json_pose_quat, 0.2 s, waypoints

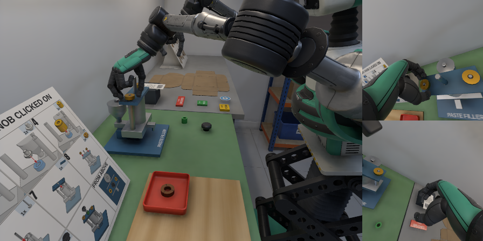R 582 -154 271, 1 0 -100, 100 -6 1, 42, tips 15 18 124, 24 76 126, 6 75 125, -10 40 66, -21 39 60. L 637 120 195, 0 0 -100, -89 -46 0, 36, tips 15 -21 124, 24 -72 126, 6 -73 125, -10 -40 65, -21 -39 59. Base. Camera 358 685 422, 19 -87 -46, -98 -22 2
{"right": {"position": [0.582, -0.154, 0.271], "rotation": [0.003, 0.726, 0.687, 0.002], "gripper": 0.042, "thumb": [0.015, 0.018, 0.124], "index": [0.024, 0.076, 0.126], "middle": [0.006, 0.075, 0.125], "ring": [-0.010, 0.040, 0.066], "little": [-0.021, 0.039, 0.060]}, "left": {"position": [0.637, 0.120, 0.195], "rotation": [0.000, 0.855, -0.519, 0.003], "gripper": 0.036, "thumb": [0.015, -0.021, 0.124], "index": [0.024, -0.072, 0.126], "middle": [0.006, -0.073, 0.125], "ring": [-0.010, -0.040, 0.065], "little": [-0.021, -0.039, 0.059]}, "base": [0.000, 0.000, 0.000]}

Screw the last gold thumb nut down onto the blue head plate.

{"left": {"rotation": [0.000, 0.854, -0.520, 0.002], "gripper": 0.034, "thumb": [0.015, -0.023, 0.124], "index": [0.024, -0.069, 0.126], "middle": [0.006, -0.071, 0.125], "ring": [-0.010, -0.040, 0.066], "little": [-0.021, -0.039, 0.060]}, "base": [0.000, 0.000, -0.001]}
